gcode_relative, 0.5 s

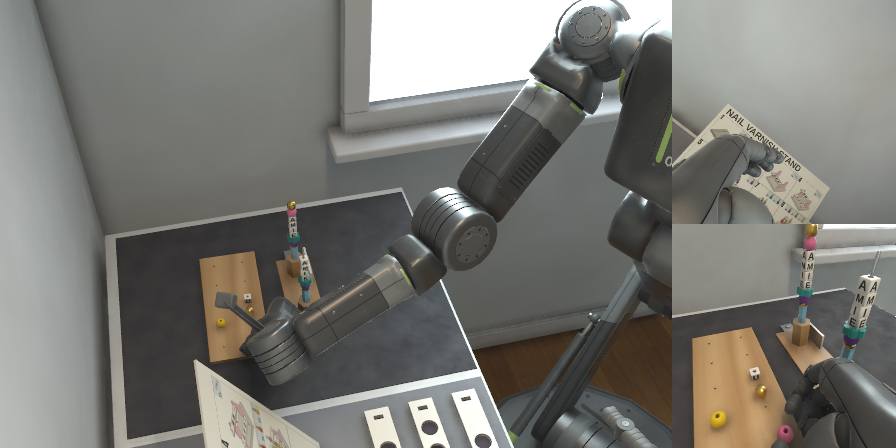R 482 -449 18, 17 -52 -84, -95 -30 0, 14, tips 17 26 106, 17 68 108, 6 44 74, -10 40 66, -21 39 60. L 511 106 386, -5 -98 -17, -100 5 1, 96, tips 15 12 123, 21 -106 124, 4 -106 125, -13 -107 122, -28 -104 102. Base. Camera 944 234 1088, -48 -51 -71, -73 69 0

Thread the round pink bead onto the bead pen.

T1 G91 G1 X0.4 Y-0.6 Z-8.3
